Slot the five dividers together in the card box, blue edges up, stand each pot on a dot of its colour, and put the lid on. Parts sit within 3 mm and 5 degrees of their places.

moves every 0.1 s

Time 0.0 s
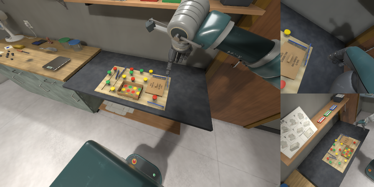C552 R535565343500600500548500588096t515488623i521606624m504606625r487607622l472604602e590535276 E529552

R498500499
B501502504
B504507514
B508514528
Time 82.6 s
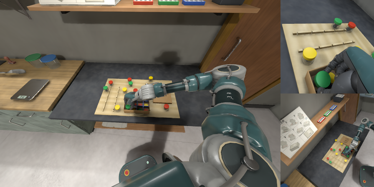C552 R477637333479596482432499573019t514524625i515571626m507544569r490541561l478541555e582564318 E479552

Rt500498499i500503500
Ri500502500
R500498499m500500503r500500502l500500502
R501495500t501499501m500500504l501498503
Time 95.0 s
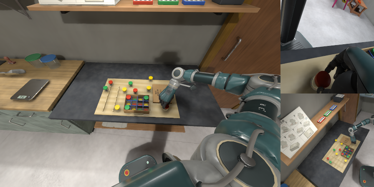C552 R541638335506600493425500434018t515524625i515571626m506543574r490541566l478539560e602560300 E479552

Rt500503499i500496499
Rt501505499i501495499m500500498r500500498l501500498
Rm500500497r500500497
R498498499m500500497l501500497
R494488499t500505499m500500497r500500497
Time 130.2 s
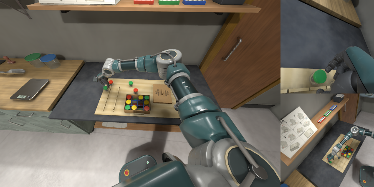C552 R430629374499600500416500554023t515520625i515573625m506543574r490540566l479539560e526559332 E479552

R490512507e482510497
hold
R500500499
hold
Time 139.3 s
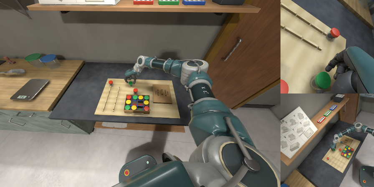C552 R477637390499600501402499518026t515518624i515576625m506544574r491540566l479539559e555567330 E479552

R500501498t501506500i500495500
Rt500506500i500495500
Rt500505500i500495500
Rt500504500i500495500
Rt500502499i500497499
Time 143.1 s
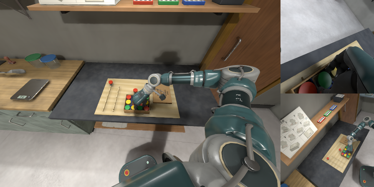C552 R496637330498600500410499456018t515524625i515570626m507544568r490541561l478541555e588562314 E479552

Rt500499500i500499500e498497502
R499500499500498500500i500501500
Rt500498500i500502500
Rt500498500i500503500
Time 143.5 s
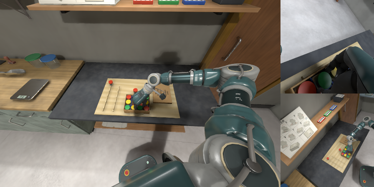C552 R496637330498600501412499453020t515522625i515571626m506544568r490541561l478541555e587561315 E479552

Rt500497500i500504500
R500498498t500498500i500504500
R500495498i499505500
R500485499i500504500
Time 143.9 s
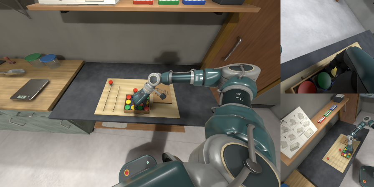C552 R496636330498600501412499453024t515520625i514574625m506544568r490541561l478541555e587561315 E479552

R498476500500501499500i500503500
R493476505500504499500i501500500m500500502r500500501l500500501
R486483512500507500500i500498500m500500504r500500502l500500502
R477491523500511500500i500497500m500500505r500499504
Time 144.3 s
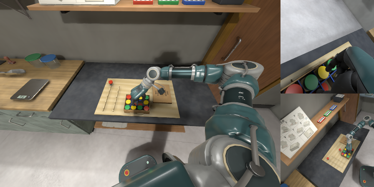C552 R493627334499600500409499460024t515520625i515575625m506544571r490541562l478541556e587558316 E479552

R469497530500515500500l500500502e476498517
R464499534501518500500r500500502e471497519
R463499535501519500500t500501500m500500501r500500502e470497518
R464499535501519500500l501500501e469497517
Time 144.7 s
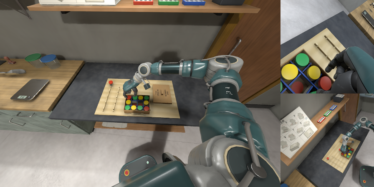C552 R478627349499600500401499484023t515520625i515574625m507544573r490540565l478541558e576558323 E479552

R464499536501519500500
R463499536501519500500l501499501
R463499536501519500500
R463500536501519500500e461498512
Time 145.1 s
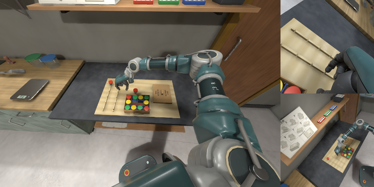C552 R463626364499600500401499511023t515521625i515574625m507544574r490540566l479540559e561556329 E479552

R462500536501519500500l500499501e456495511
R462499536501519500500e454497509
R463499536501518500500e453498506
R465500535501518500500
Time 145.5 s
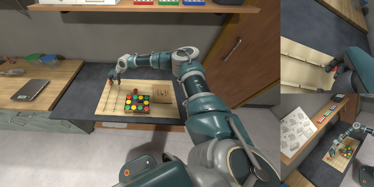C552 R448627380499600500407499536023t515521625i515573625m507544574r490540566l478539560e542555333 E479552

R468499532501518500500
R474502525501515500500
R480505519501512500500
R484511515501507500500
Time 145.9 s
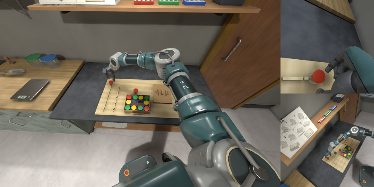C552 R439628389499600500415499553023t515521625i515573625m507544574r490540566l478539560e526557333 E479552

R487516512
R492512506
hold
R500499499
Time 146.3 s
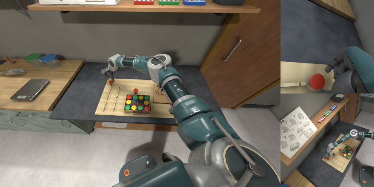C552 R435632393499600500416499555023t515521625i515573625m507544574r490540566l478539560e519562331 E479552

hold
hold
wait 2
R500499497
hold
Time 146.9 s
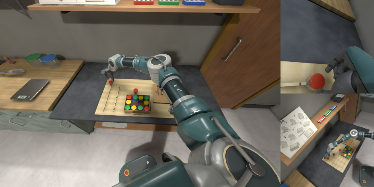C552 R435632393499600501416499555023t515521625i515573625m507544574r490540566l478539560e519562331 E479552

hold
hold
R499505497500500501500t500498500i500502500
R498511495
R498513496
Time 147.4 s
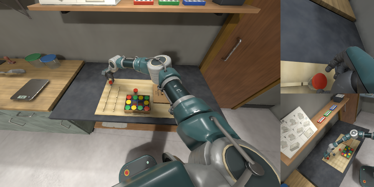C552 R435635392498600501416498555025t515519625i515575626m507544574r490540566l478539560e519564331 E479552

R499510497
R500506498
R500502498
hold
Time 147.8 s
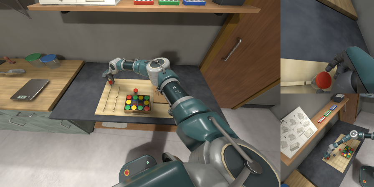C552 R435638392498600501416498555026t515519625i515575626m507544574r490540566l478539560e518566330 E479552

hold
Rt500507500i500494500
R500500498501500500500
Ri500494500
Rt500501500
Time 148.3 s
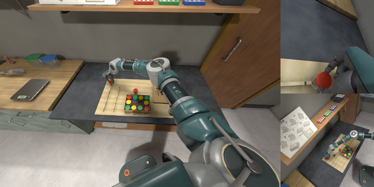C552 R435638392498600501416498555019t515524625i515571626m507544574r490540566l478539560e518566331 E479552

Rt501505499i501495499r500500499l500500499
Rm500500497r500500497l501501498
Rt501507499i501494499l501500497
R499497498m500500497r500500497l501500497
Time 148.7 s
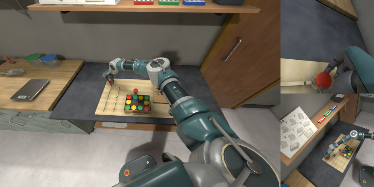C552 R435638392498600501416498555018t515524625i515570626m507544571r490540564l479539558e518566331 E479552

R500485498500502500500t500506499m500500497r500501498l500500498e500488502
R502472496500503500500r500501498
R511465488500505500500
R523468477500506499500
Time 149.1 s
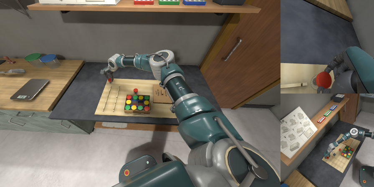C552 R437629390498600501419498558017t515525625i515570626m507544569r490541562l479539556e523556332 E479552

R533479468501505500500e543459502
R538491461500504500500e543467499
R540499457499504500500e543475496
R540500457499504500500e546491495
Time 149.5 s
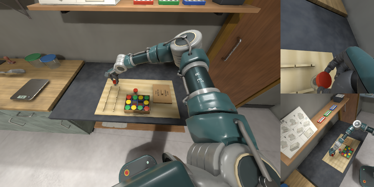C552 R449623378498600502422497563017t515525625i515570626m507544569r490541561l479539556e541541332 E479552

R540500457500505500500e550503493
R540500458500505500500
R540499459500505500500
R539499459499505499500
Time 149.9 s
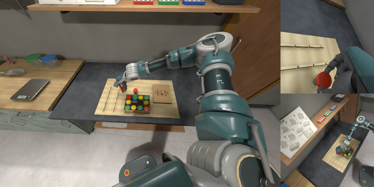C552 R468623359498600502427497568017t515525625i515570626m507544569r490541561l479539556e562543328 E479552

R538501459499505499500
R536503462499505500500e536505483
R530506468500505500500e529506485
R522507476e521508488
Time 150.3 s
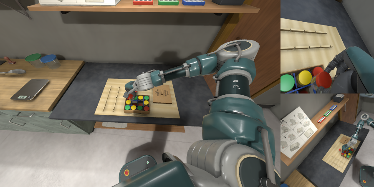C552 R483625344497600502432497574017t515525625i515570626m507544569r490541561l479539556e577545322 E479552

R512506486499502499500
hold
hold
hold
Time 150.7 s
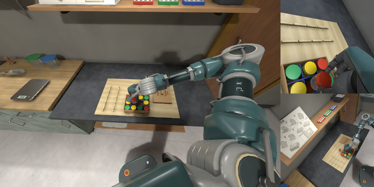C552 R486626341498600501434498575017t515525625i515570626m507544569r490541561l479539556e580547320 E479552

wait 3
R500500499
hold
Rt502505499i500494499r500501499l500501499
hold
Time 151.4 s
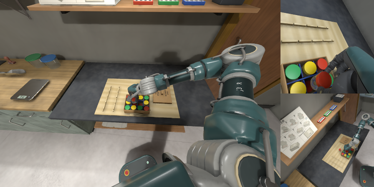C552 R486626341498600501434498575017t515525625i515570626m507544569r490541561l478540555e580547320 E479552

hold
R500501498500499499500
R500505498
R500512498
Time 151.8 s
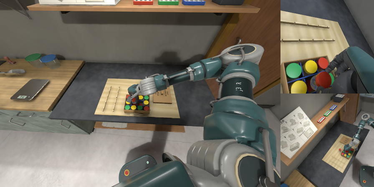C552 R486628341499600501433499574017t516524625i515570626m507544569r490541561l478540555e580547320 E479552

R500518498t499506499
R499520498
R499519499
R499514499
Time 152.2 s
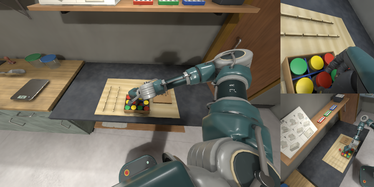C552 R486635341499600501433499574017t515525625i515570626m507544569r490541561l478540555e579552321 E479552

R500509498
hold
R500501499
hold
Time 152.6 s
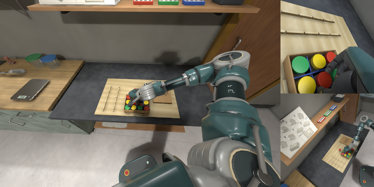C552 R487638341499600501433499574017t515525625i515570626m507544569r490541561l478540555e578553321 E479552

hold
R499500499500499500500t500504499i500496499
R500500499500498500500t500501500i500498500
R500500499t500499500i500501500
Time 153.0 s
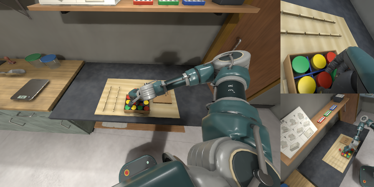C552 R486638341499600500432499573018t515524625i514570626m507544569r490541561l478540555e578553321 E479552

Rt500499500i500501500
Rt500498500i500502500
Rt500497500i500503500
R499497498t500493500i500505500m500500501r500500501l500500501
R499493499t500487500i500511500m500500503r500500502l500500502
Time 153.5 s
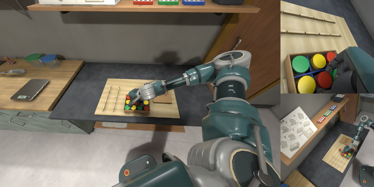C552 R487637340499600500432499573023t515521625i515574626m507544569r490541561l478540555e579553321 E479552

R499482500t500490500i500508500m500500504e502487498
R500473505t500495500i500504500m500500504r500500502l500500502
R500476523r500500502
R501488543r500500502
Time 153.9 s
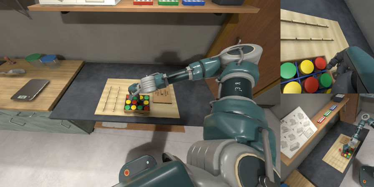C552 R487629345499600501432499573036t515512625i515582626m507544573r490541563l478540557e580547321 E479552

R501497555500501500500t500501500l500500501e493498504
R501503554m500500501r500499501e488503507
R501511541500501500500r500499501
R500516526r500499501l501499501
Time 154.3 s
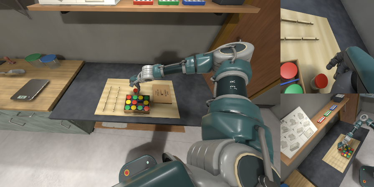C552 R487631367499600500433499574035t515512625i515582626m507544574r490540565l478540558e575547323 E479552

R500513512
hold
hold
hold
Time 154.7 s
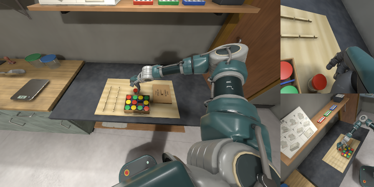C552 R487633370499600500433499574035t515512625i515582626m507544574r490540566l479539559e574548324 E479552

R500505498t500502500i500497500
R499510499t500504500i500495500
R499512499t500504500
R499509499t500504500i500494500
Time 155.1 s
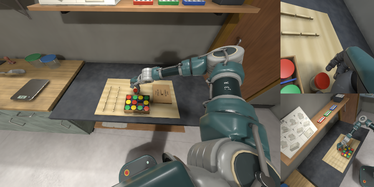C552 R487637370499600500433499574030t515515625i515577626m507544574r490540566l479539559e573551324 E479552

R499506498t500504500i500493500
Rt500505500i500493500
Rt500505500i500493500
Rt500505500i500493500
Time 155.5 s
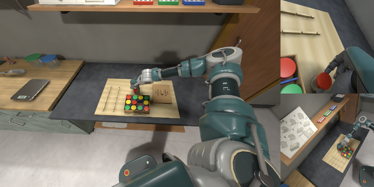C552 R487638369499600500433499574020t515521625i515569626m507544574r490540566l479539559e573552324 E479552

Rt500505500i500493500
Rt500504499i501496499
Rt500505498i501494498m500500497r500500498l500500499
R500497499r500500497l500500497
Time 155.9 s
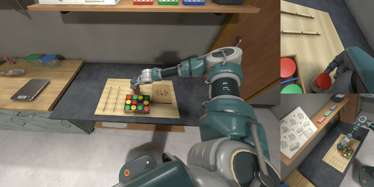C552 R487638369499600500433499574019t515521624i515567626m507544573r490540565l479539558e573552324 E479552

R500486499t501505499m500500497
R500472498i501496499m500500497r500500497
R502459492500499500500e512478492
R505455484500498500500e517477488
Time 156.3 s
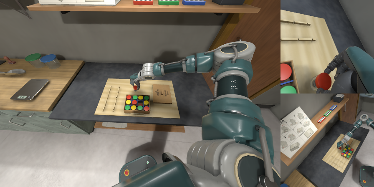C552 R488626368498600501432498573019t515521624i515567626m507544569r490540562l478539556e576546322 E479552

R510468468500497499500m500500499r500501499l500501499e523485484
R514486454500497499500e528497481
R516500448500496500500e529506480
R515506451500496500500
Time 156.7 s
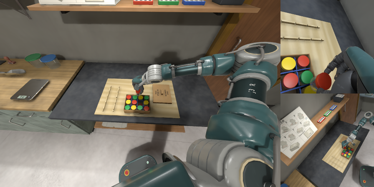C552 R494621350499600501429498570019t515521624i515567626m507544569r490541561l478540555e586544315 E479552

R512513460500497500500
R507516472
R503512485
R500504494
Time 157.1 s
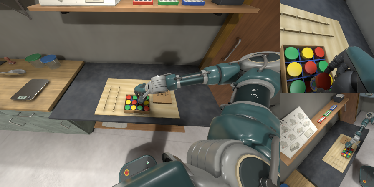C552 R497626340499600501427498569019t515521624i515567626m507544569r490541561l478540555e592548311 E479552

hold
hold
R499502499499500500500
R499507500499501500500
R499514500499502500500
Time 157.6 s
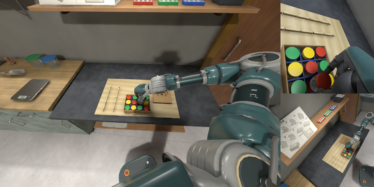C552 R497627341499600500428499569019t515521624i515567626m507544569r490541561l478540555e591549312 E479552

R499519499500503500500
R499520498
R499519498
R499514499
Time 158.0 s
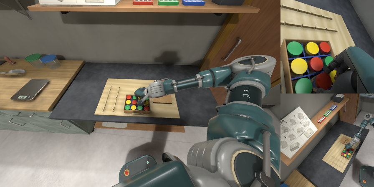C552 R497635340499600500429499571019t515521624i515567626m507544569r490541561l478540555e589553313 E479552

R500509499
R500504499
hold
hold
R499499499500499500500t501504499i500496499
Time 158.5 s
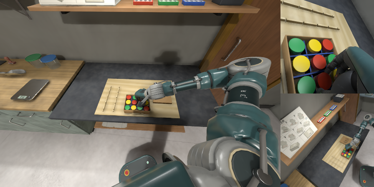C552 R497638341499600500429499571019t515521624i515567626m507544569r490541561l478540555e589554314 E479552

R499499499500498500500t500501500i500499500
Rt500499500i500501500
Rt500499500i500502500
Rt500498500i500502500
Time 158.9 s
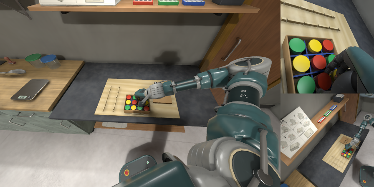C552 R497638341499600500428499570021t515520624i515568626m507544569r490541561l478540555e589554314 E479552

Rt500498500i500503500
R500497498t500496500i500505500
R500493498t500498500i500506500
R500483499500500499500t500499500i500505500m500500502r500500502l500500501
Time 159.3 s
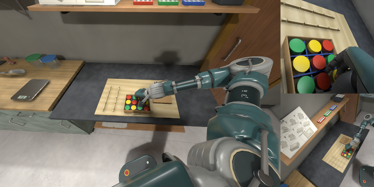C552 R497637340499600500428499570026t515517624i515572626m507544569r490541561l478540555e589553313 E479552

R503475499498500497500t500501500m500500504l500499503
R514474499495501494500i500501500r500499503e512489489
R524482498492501492500m499500503r500499503l501499503e514493486
R524500497493501493500r500500502
